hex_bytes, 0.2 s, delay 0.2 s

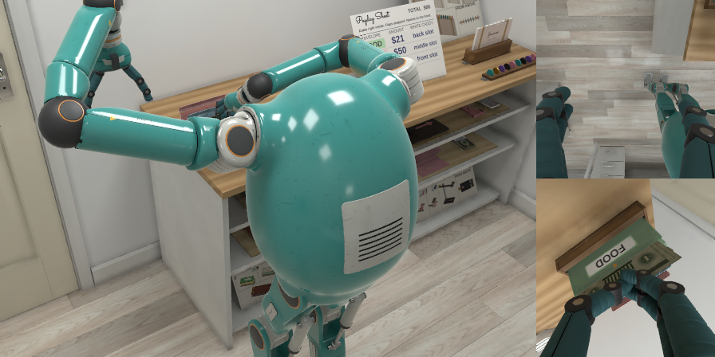R -123 933 1556, -48 72 51, -88 -43 -22, 0, tips 0 0 143, 12 2 145, -12 3 146. L -335 666 1162, -1 100 -1, 86 1 51, 126, tips 0 75 145, 12 -74 147, -12 -74 147. Base. Camera 1059, 1 60 80, 100 -2 0

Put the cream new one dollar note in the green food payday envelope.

800800800800800800FFF800800800800800800800800800800800800800800800000800800800800800800800800800800800800
